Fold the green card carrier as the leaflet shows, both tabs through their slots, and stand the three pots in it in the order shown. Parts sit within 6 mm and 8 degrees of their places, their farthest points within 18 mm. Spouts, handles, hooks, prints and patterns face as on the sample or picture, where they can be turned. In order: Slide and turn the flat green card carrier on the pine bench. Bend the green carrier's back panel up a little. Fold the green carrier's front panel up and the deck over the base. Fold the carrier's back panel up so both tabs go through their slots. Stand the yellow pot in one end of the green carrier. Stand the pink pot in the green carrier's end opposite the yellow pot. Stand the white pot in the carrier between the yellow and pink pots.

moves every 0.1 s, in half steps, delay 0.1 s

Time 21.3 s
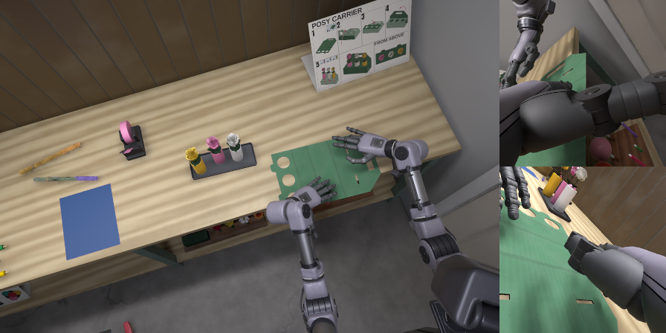C569 R575833382472595513413469538044t564589568i530643597m505653602r484604621l455624583e620798289 L530837339506599513415512449096t618501552i530359600m505347602r480355597l455377584e531811250

R539508413504504501500r500501500 L502520540
R544508405504504501500 L501530514
R544508405504504501500 L501534501
R544508405504504501500 L501532499501500501500
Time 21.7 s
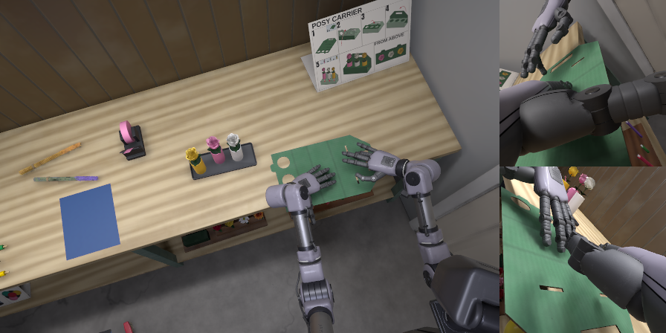C569 R583834365472594518415467540044t564589568i530643597m505653602r484606621l455624583e626813271 L530840349507599512413512452096t618501552i530359600m505347602r480355597l455377584e529805259

R544508405506506500500 L500526497i500499499
R544508407506506500500
R543508409504504501500 Li499502503
R540506415504504501500 Li499503504
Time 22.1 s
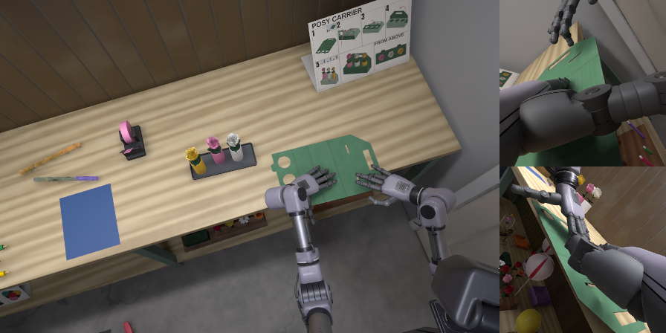C569 R592835345472593524417464542044t564589568i530643597m505653602r484606621l455624583e635821249 L530843350509599515413515452096t618501552i531354594m505343598r480355597l455377584e528806258

R532504432
R521504454 Li499503504
R512502475500500500500 Li499504504
Li499504504
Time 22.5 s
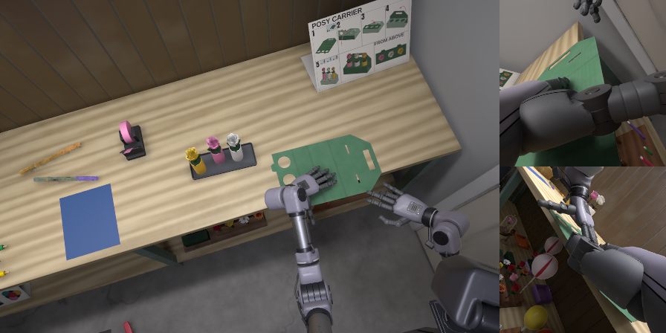C569 R599836330472592527418463543044t564589568i530643597m505653602r484606621l455624583e644822232 L531843350509598515414515452096t618501552i531354594m505343598r480355597l455377584e528806258

Li499504505
Li499504505
R501502499 Li498504505
R503514500500502500500 Li498504505m501503504
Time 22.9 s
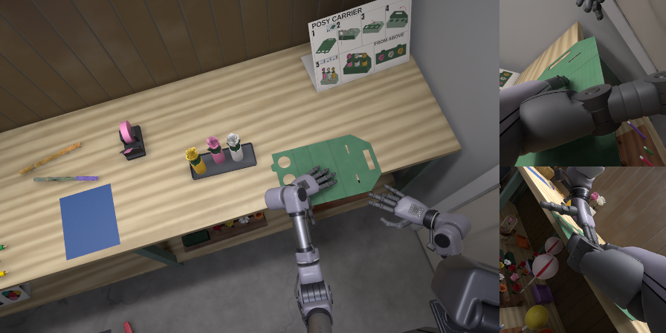C569 R599836329472592527418463543044t564589568i530643597m505653602r484606621l455624583e645822231 L531843350509598515414515452096t618501552i531354594m505343597r480355597l455377584e528806258

R506532500503502500500 Li498504505m501503504
R507552498504502501500 Li498504505m501503504
R508566500504502501500 Li498504506m501504504
R507570507504502501500 Li498504506m501504505
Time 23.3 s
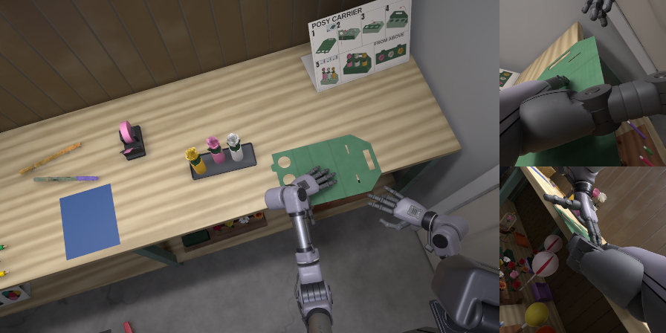C569 R600842329472592529418462543044t564589568i530643597m505653602r484606621l455624583e646822229 L530843350509598515414515452096t618501552i531354594m505343597r480355597l455377584e528806258

R505564515504502501500 Li498505506m501504505
R498538528503502500500 Li498505506m501503505
R493514543 Li498504505m501503504
R492492544 Li498503504m501503504
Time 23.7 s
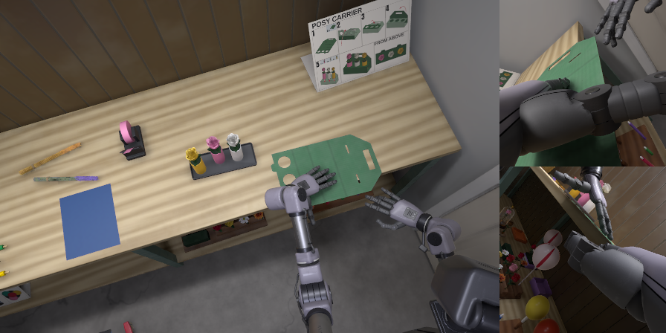C569 R601855333472591531419460544044t564589568i530643597m505653602r484606621l455624583e646822230 L531843350509598515414515452096t618501552i531355595m505343598r480355597l455377584e528806258

R496478537 Li498503504m501503503
R501460525500496500500 Li498503504m501502502
R506444517500492500500m500501499 Li498503504m501502502
R504434517499482501500m500502498 Li498503504m502502502
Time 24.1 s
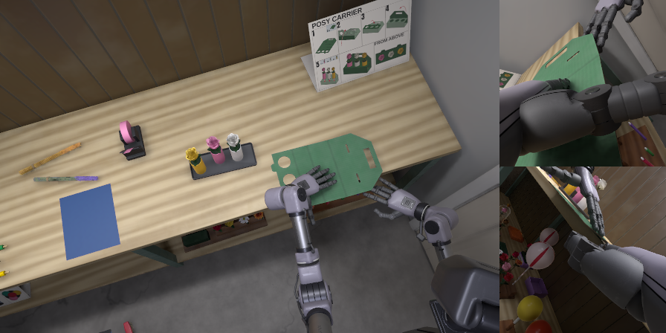C569 R599851342472591531419460543044t564589568i530643597m505652603r484606621l455624583e645822239 L531843350510598515414516452096t618501552i530355596m505344599r480355597l455377584e528806258

R494434522494474503500m500503496 Li498504505m502502502
R478436524493472505500m500504495 Li498504505m502502502
R467446516493474505500i500501498m500504495 Li497504505m502502502
R488486492496490502500i500502497m500503498 Li497504505m502501501
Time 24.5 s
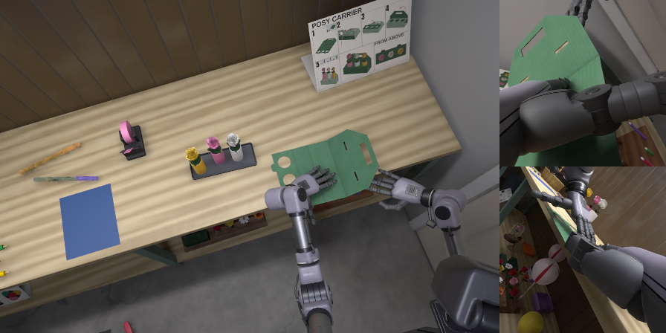C569 R598837346466591523413460529044t564589568i530642598m505654601r484606621l455624583e648819252 L531843350510598515414516452096t618501552i530355596m505344600r480355597l455377584e528806258

R523530469501510501500i500503496m500501499 Li497504505m502501501
R540540442503516500500i500501499m500499501 Li497504505m502501501
R535520426503512497500i500500501m500501499 Li497504505m502501501
R521502438500508497500i500499502m500505494 Li497504505m502501501
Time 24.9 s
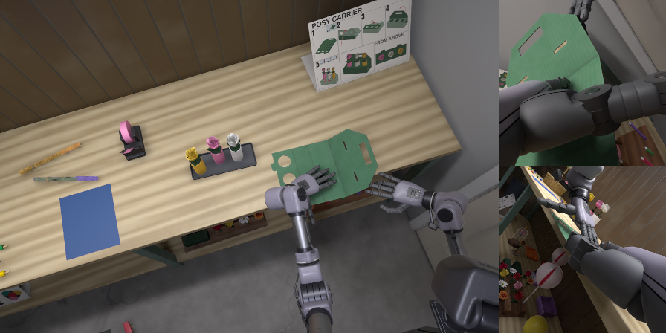C569 R600839340466591523414460531045t564589568i530645595m505653603r484606621l455624583e652820246 L531843350509598515414516452096t618501552i531355595m505344599r480355597l455377584e528806258

R512494454m500505494 L500512494i497504505m502501501
R500492473499498499500i500499501m500503495 L500486494i497505505m502502502
R488492486499496499500m500499500 L500456494i497505506m502502502
R470490494497494500500 L494458486496498504500i500499499m500501500
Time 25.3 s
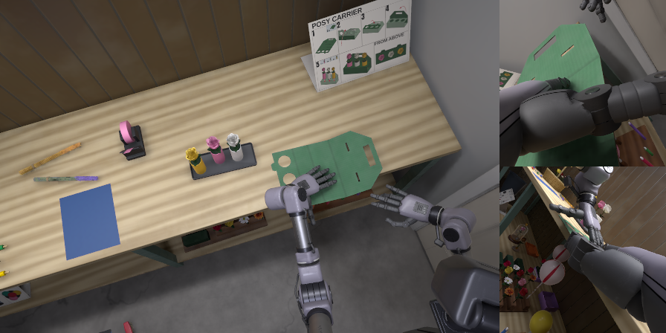C569 R603838330468592524414461533046t564589568i530644597m505657598r484606621l455624583e656820236 L531842349509599514414515452096t618501552i530357598m505346601r480355597l455377584e528806258

R457486496497492500500m500501498 L488480475499494501500
R446484494497490500500m500503496 L481500453500490497500
R437480491494488500500 L473506432500486494500
R434482502494488500500 L467508418500482492500
